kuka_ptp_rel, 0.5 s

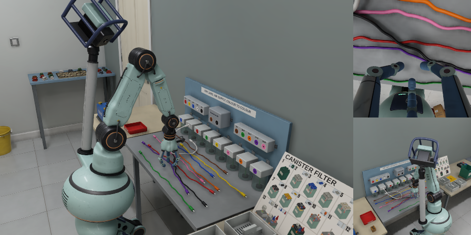R joints 1 11 141 5 19 108, 267 4 43, -3 3 -100, -39 -92 -1, 40, tips 0 -28 146, 24 14 147, -24 14 146. Torso joints 215. Base. Camera -397 -1257 871, 46 81 -37, 87 -49 0

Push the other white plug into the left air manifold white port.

PTP_REL {A1 0.02, A2 -7.00, A3 -0.83, A4 -1.38, A5 7.82, A6 1.48}
